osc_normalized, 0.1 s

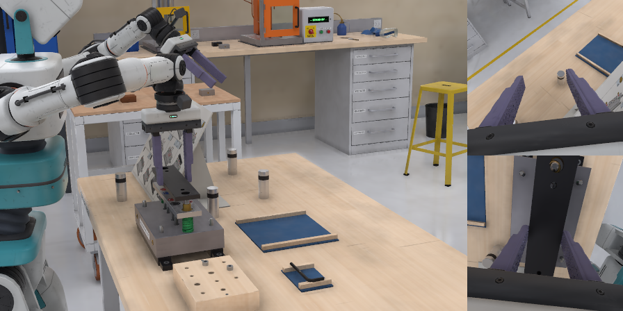R 401 -191 159, 0 0 -100, -99 -16 0, 56. L 556 192 322, 67 -37 -64, -48 -88 0, 72. Base. Camera 307 -1744 636, 14 95 -27, 99 -16 -3

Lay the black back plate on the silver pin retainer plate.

[-0.001, -0.002, -0.037, 0.000, 0.000, 0.000, 0.29, 0.000, 0.000, 0.000, 0.000, 0.000, 0.000, -0.12, 0.000, 0.000, 0.000]
